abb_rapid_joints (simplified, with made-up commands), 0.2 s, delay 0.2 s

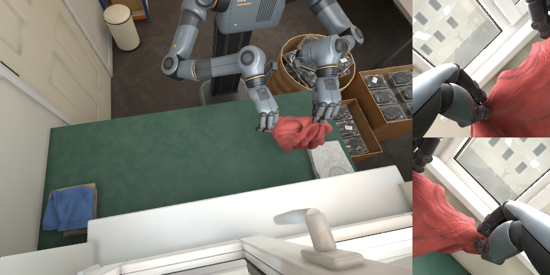R joints 44 41 -34 119 18 -82 46, 636 -104 326, 40 -1 -92, 90 16 40, 0, tips 18 44 121, 25 61 125, 6 58 125, -13 52 121. L joints 50 44 -41 117 20 -78 53, 644 79 331, 42 0 -91, -89 18 -42, 0, tips 16 -35 124, 24 -53 125, 6 -52 127, -13 -48 120. Torso joints 644. Base. Camera 901 -366 974, -37 8 -93, 19 98 1
T_ROB_R: MoveAbsJ [44.3,40.8,-33.8,118.8,18.2,-81.7,46.5], v10, fine, tool0;
T_ROB_R: g_MoveTo 0.0;
T_ROB_R: Set_thumb [18.1,44.3,120.6];
T_ROB_R: Set_index [24.7,60.5,125.2];
T_ROB_R: Set_middle [5.6,58.2,125.0];
T_ROB_R: Set_ring [-13.0,52.3,121.1];
T_ROB_L: MoveAbsJ [50.2,44.2,-40.7,117.0,19.9,-78.2,52.6], v10, fine, tool0;
T_ROB_L: g_MoveTo 0.2;
T_ROB_L: Set_thumb [15.6,-35.4,124.4];
T_ROB_L: Set_index [24.0,-52.7,125.4];
T_ROB_L: Set_middle [5.6,-51.5,126.7];
T_ROB_L: Set_ring [-12.7,-47.9,120.5];
Set_torso [644.1];
Set_base [0.0,0.0,0.0];

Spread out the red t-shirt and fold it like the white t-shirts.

T_ROB_R: MoveAbsJ [48.2,40.1,-33.5,113.7,15.5,-76.7,45.3], v150, fine, tool0;
T_ROB_R: Set_thumb [21.7,70.4,106.4];
T_ROB_R: Set_index [22.6,37.3,114.9];
T_ROB_R: Set_middle [5.6,46.7,119.3];
T_ROB_R: Set_ring [-13.2,52.6,121.0];
T_ROB_L: MoveAbsJ [53.5,43.3,-40.2,112.2,16.9,-73.7,51.4], v150, fine, tool0;
T_ROB_L: g_MoveTo 0.0;
T_ROB_L: Set_thumb [21.9,-75.8,103.6];
T_ROB_L: Set_index [22.0,-29.6,114.1];
T_ROB_L: Set_middle [5.6,-36.6,117.8];
T_ROB_L: Set_ring [-12.2,-47.9,120.5];
Set_base [-0.1,0.0,0.0];
